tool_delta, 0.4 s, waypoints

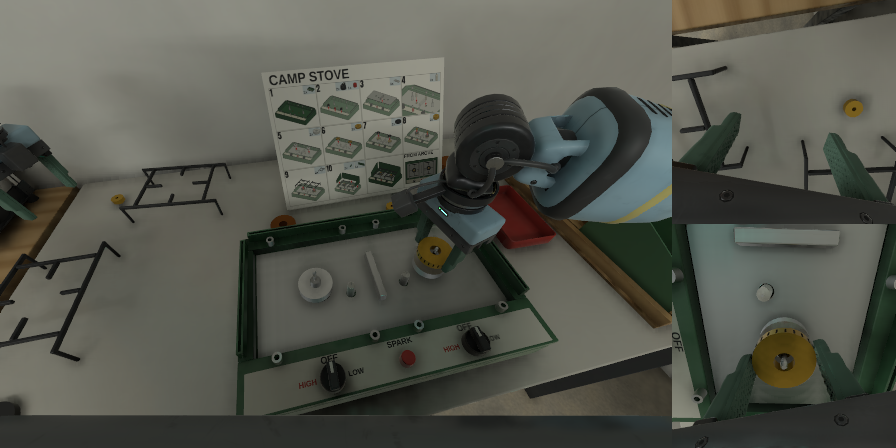R 168 356 251, 2 100 1, -45 0 89, 57. L -560 343 367, 0 100 0, 16 0 99, 82. Base. Head 0 49. Camera 1324, 0 76 65, 100 0 0

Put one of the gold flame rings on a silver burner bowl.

R500500522500500499490 L500500500 B500500500 E501500
